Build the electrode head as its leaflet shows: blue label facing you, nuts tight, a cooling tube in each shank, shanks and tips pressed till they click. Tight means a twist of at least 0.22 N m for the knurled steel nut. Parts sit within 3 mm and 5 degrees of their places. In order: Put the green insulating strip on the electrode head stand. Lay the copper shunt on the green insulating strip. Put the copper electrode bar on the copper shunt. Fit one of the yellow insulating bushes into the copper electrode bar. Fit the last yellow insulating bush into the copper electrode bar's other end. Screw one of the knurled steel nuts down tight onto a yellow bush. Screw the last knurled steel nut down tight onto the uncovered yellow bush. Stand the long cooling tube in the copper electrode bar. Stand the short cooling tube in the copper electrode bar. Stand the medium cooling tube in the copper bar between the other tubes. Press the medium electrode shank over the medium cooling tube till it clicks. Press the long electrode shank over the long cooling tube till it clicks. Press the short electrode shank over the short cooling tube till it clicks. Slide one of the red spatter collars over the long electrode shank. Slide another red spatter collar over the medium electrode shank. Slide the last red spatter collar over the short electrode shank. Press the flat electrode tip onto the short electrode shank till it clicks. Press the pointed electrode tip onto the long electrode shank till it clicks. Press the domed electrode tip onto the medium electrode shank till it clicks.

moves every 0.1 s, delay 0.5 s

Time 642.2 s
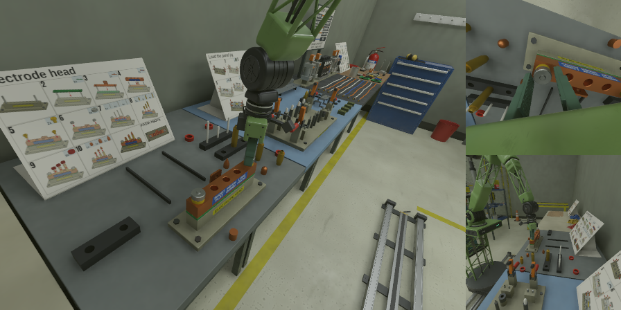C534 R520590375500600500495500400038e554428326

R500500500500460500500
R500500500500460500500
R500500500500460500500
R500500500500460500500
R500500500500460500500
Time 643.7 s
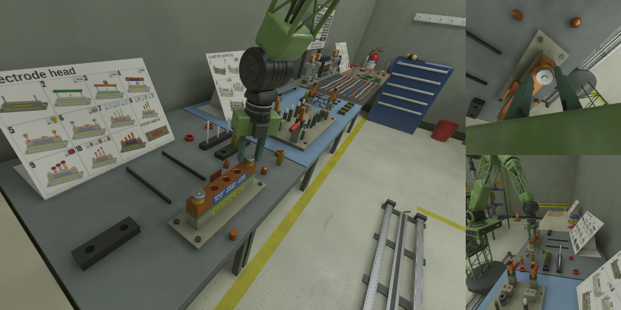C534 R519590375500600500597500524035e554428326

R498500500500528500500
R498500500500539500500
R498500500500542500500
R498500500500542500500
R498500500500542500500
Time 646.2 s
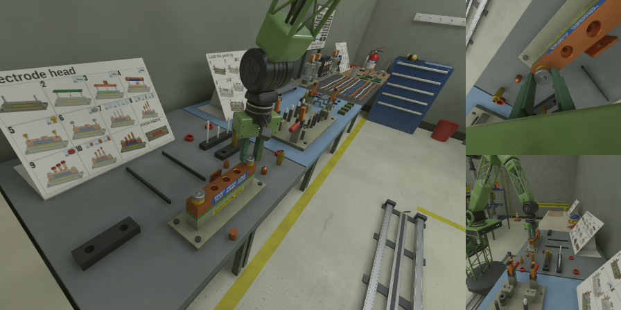C534 R520591375500600500405501469029e554428326

R498500499500537501500
R498500499500522501500
hold
hold
R498499499500514501500
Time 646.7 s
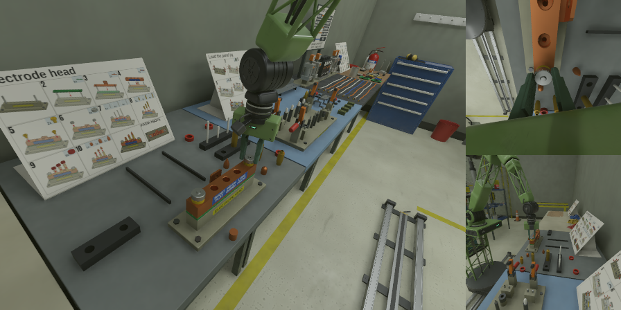C534 R520591375501600500410500545029e554429326

R498499499500526501500
R498499500500520501500
hold
hold
R499499500500509500500
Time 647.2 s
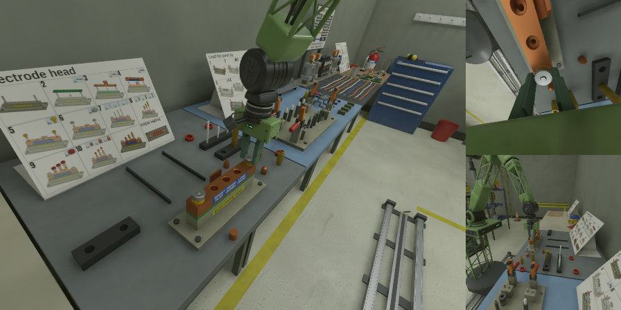C534 R520591375500600501430500572029e554428326

R500499500500517500500
R500500500500513500500
hold
hold
R500500500500508500500
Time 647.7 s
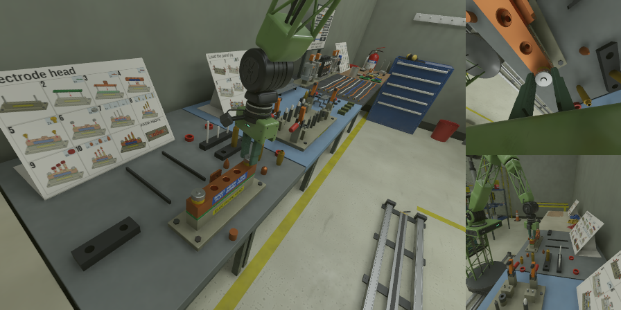C534 R519591374500600500445500583028e554428326

R500499500500516500500
R500499500500512500500
R500499500500505500500
hold
hold
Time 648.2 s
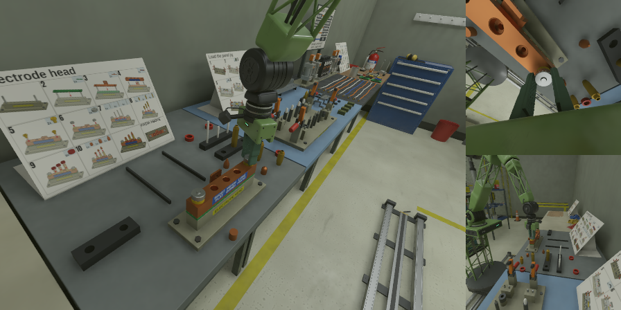C534 R519591375500600500462500592027e554429326

hold
hold
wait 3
R500498500500509500500
R500498500500516500500
R500498500500513500500
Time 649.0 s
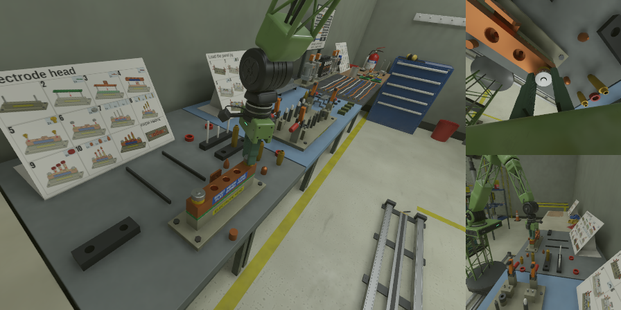C534 R519591375500600500472500596027e554429326

hold
hold
hold
hold
hold
hold
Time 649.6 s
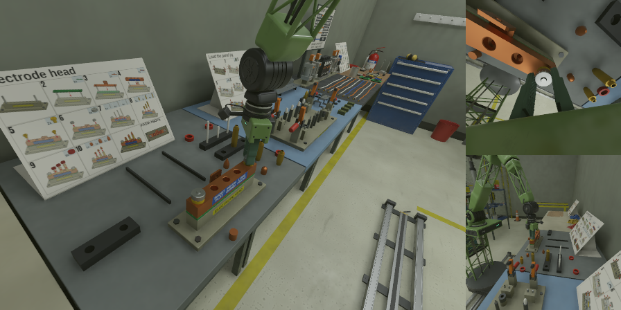C534 R519591375500600500487500599027e554429326

hold
R500498500500509500500
R500498500500517500500
R500498499500513500500
R501498499500506500500
hold
R501498499
R501498499500503500500
R501498499500515500500
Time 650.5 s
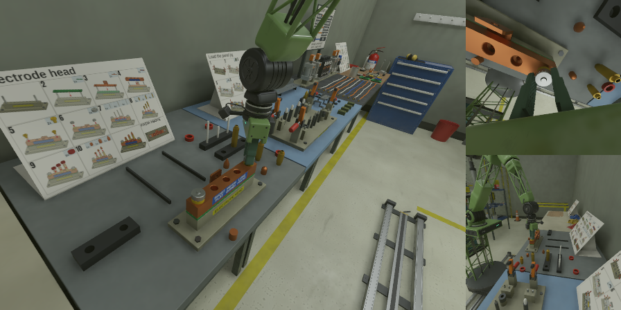C534 R519591375500600500501500600027e554429326

R501498499500525500500
R500498499499519500500
R500499499499508500500
hold
hold
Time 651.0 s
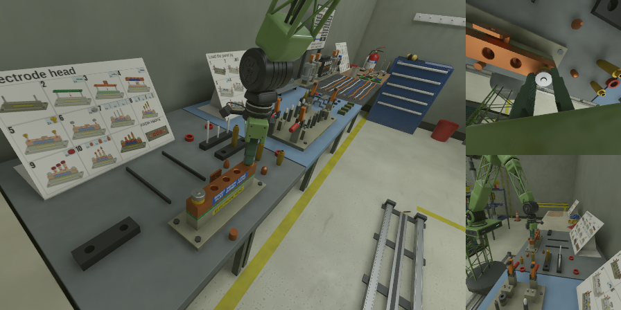C534 R519591375500600500503500600027e554428326

R500499499500501499510
R500499499500501499509
R500499499
hold
R500496500
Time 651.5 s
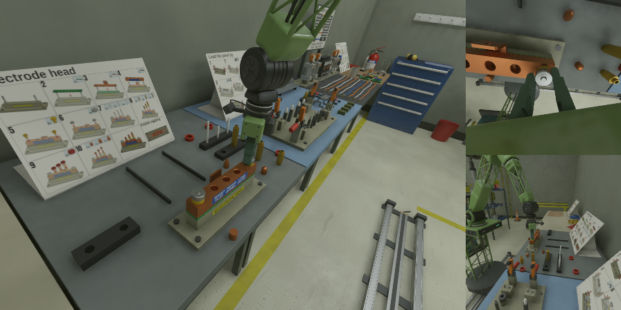C534 R519591375500600500527500596029e554428326

R500489500
R498483503500499500500
R496480507500497500500
R491482513500493500484
R487488520500488500500
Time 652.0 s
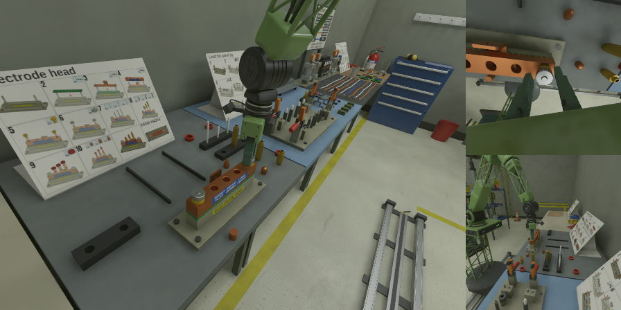C534 R519590375500600500528500596038e554428325

R483495527500484500500
R481498530500483500500
R480498531500483500500
R480499532500482500500
R480500533500482501500
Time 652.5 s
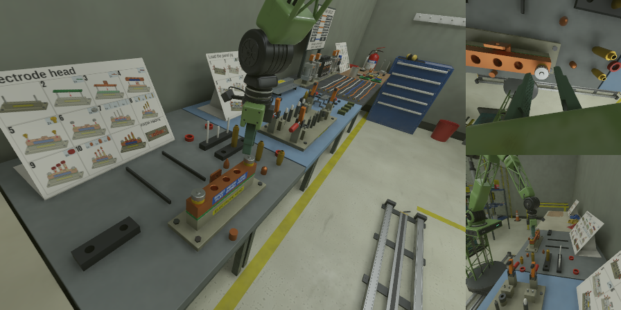C534 R517581379500600500520500598031e556426323

R480499532500482501500
R479499532501482500500
R479499532501482500500
R479500532500483500500
R480500532500483500500
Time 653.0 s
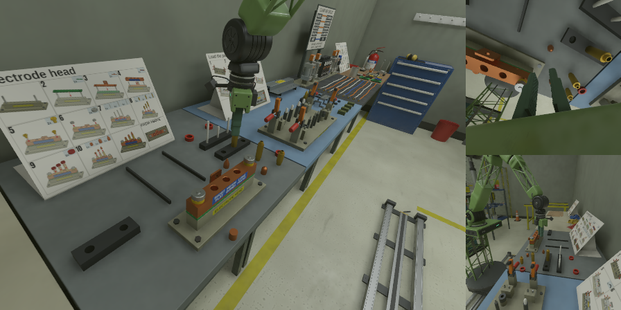C534 R507580395501600500488500599022e552434331

R480500532500482501500
R481499530501483501500
R483501526501486500500
R487506518500489500500
R493509512500493500500
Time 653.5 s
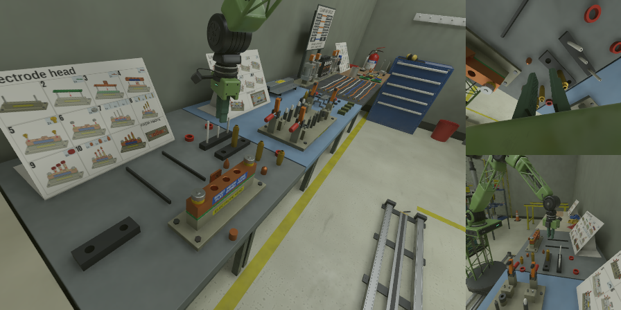C534 R497579411500600500459500591022e547442339

R497511506
R498508502
hold
R500501500
hold
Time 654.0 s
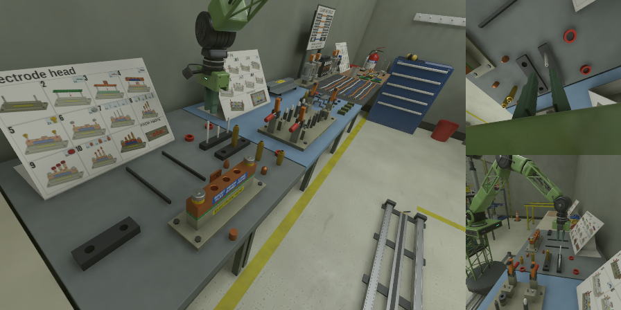C534 R488581426500600499434501575022e542455348

hold
hold
hold
R500501500
hold
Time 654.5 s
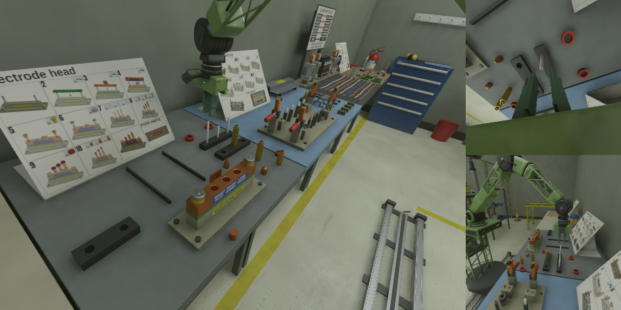C534 R487584427500600500433500575022e541456348

R500501500
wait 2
R500505498
R500512496
R499520497
R500525499
R500522500
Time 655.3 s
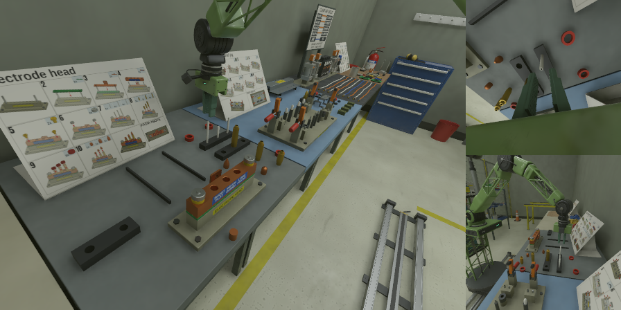C534 R487584427500600500433500575022e541456348

R500513500
R500505500
R500502500
hold
R500500500500500500478
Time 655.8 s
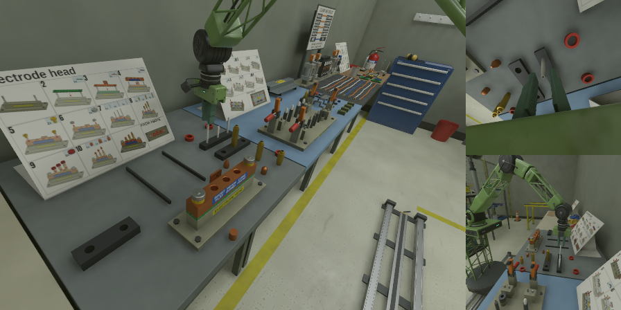C534 R487592426500600500433500575022e539459350

hold
hold
hold
hold
hold
